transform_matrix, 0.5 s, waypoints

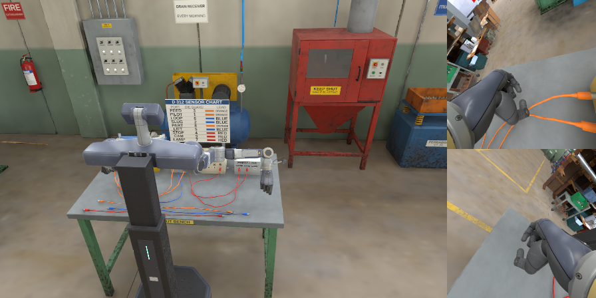R 282 -616 77, 0 -2 -100, -100 -2 0, 9, tips 17 30 106, 18 64 108, 6 44 74, -10 41 66, -21 39 59. L 395 442 82, 4 -3 -100, 54 -84 5, 9, tips 17 -30 106, 18 -64 107, 7 -43 74, -10 -40 65, -22 -39 58. Base. Camera -1164 -545 1232, 85 12 -51, 12 -99 -3
right matrix: 0.017 -1.000 -0.004 0.282 -1.000 -0.017 -0.024 -0.616 0.024 0.004 -1.000 0.077; gripper: 0.009; thumb: 0.017 0.030 0.106; index: 0.018 0.064 0.108; middle: 0.006 0.044 0.074; ring: -0.010 0.041 0.066; little: -0.021 0.039 0.059
left matrix: 0.840 0.541 0.038 0.395 0.542 -0.840 -0.029 0.442 0.016 0.045 -0.999 0.082; gripper: 0.009; thumb: 0.017 -0.030 0.106; index: 0.018 -0.064 0.107; middle: 0.007 -0.043 0.074; ring: -0.010 -0.040 0.065; little: -0.022 -0.039 0.058
base: 0.000 0.000 0.000

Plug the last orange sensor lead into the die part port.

right matrix: 0.026 -1.000 0.004 0.283 -0.999 -0.026 -0.023 -0.616 0.023 -0.003 -1.000 0.077; little: -0.022 0.039 0.059
left matrix: 0.418 0.908 0.024 0.287 0.908 -0.418 0.012 0.423 0.021 0.017 -1.000 0.057; index: 0.017 -0.064 0.107; ring: -0.010 -0.040 0.066; little: -0.022 -0.040 0.059
